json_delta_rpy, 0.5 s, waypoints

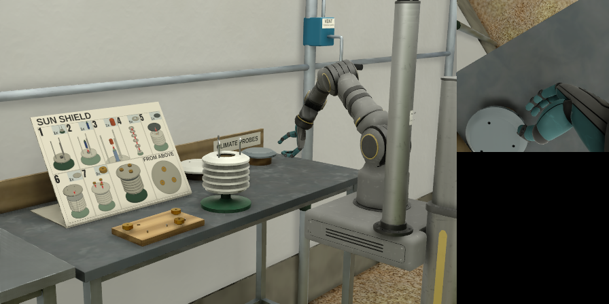R 602 -256 909, 87 22 -44, -43 -11 -90, 26, tips 13 20 104, 20 59 105, 5 59 105. Base. Camera -687 1350 1355, 68 -70 -22, -72 -70 0

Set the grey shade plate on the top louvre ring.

{"arm": {"position": {"x": 8.8, "y": 4.0, "z": -22.8}, "rotation": {"roll": 0.0, "pitch": 0.0, "yaw": 0.5}, "thumb": {"thumb_x": 0.0, "thumb_y": 0.4, "thumb_z": 0.2}, "index": {"index_x": 0.0, "index_y": -0.8, "index_z": -0.5}, "middle": {"middle_x": -0.1, "middle_y": -0.3, "middle_z": -0.4}}, "base": {"forward": 0.1, "left": -0.1, "turn_left": 0.0}}
